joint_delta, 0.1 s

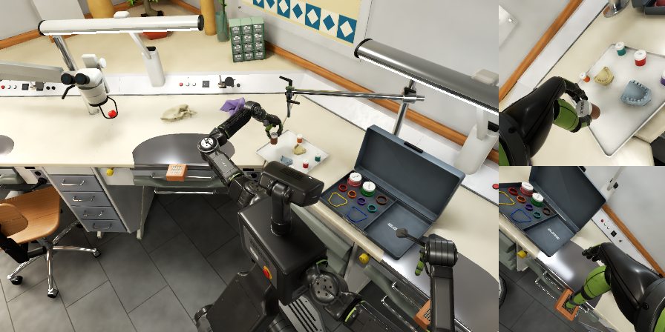R joints 122 82 -78 122 -77 90 -155, 353 -309 247, 0 0 -100, 95 33 0, 96, tips 15 -12 123, 21 106 124, 4 106 125, -13 107 122, -28 104 102. L joints 63 97 -54 83 105 -64 -22, 405 593 111, 0 0 -100, -99 12 0, 30, tips 15 -23 125, 25 -67 126, 6 -69 126, -10 -42 56, -22 -42 51. Torso joints 357. Base. Camera -346 -494 1235, 33 62 -71, 85 -53 -6

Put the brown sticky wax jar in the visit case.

L493562488615501536575485t502479495i498511497m500512496r500500500l500500500 B500500500
